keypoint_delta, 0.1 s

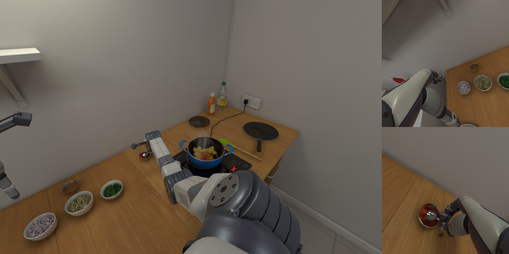R -253 655 727, -1 99 12, -48 -11 87, 2, tips 15 39 125, 24 55 125, 6 55 126, -11 43 57, -22 41 52. L -468 331 244, 0 100 0, 89 0 -45, 96, tips 15 12 123, 21 -106 124, 4 -106 125, -13 -107 122, -28 -104 102. Base. Head -63 33. Camera 1498, 0 55 84, 100 0 0

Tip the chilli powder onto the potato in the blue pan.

R509492507486500497491501489t500510497i499496498m499494497r500500500l501500500 L500500500 B500500500
